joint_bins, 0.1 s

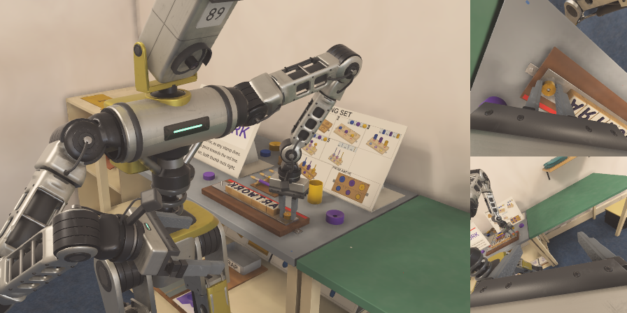R joints 23 46 0 115 -67 84 -32, 388 -172 1141, 10 92 -38, 97 -18 -18, 110. L joints -37 114 -68 134 -37 -29 -115, 25 415 843, 0 0 -100, -92 -39 0, 25. Torso joints 479. Base. Camera 974 -579 1579, -72 59 -37, 64 77 0

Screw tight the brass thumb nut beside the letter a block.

128 128 128 128 128 128 128 255 128 128 128 128 128 128 128 89 128 128 128 128
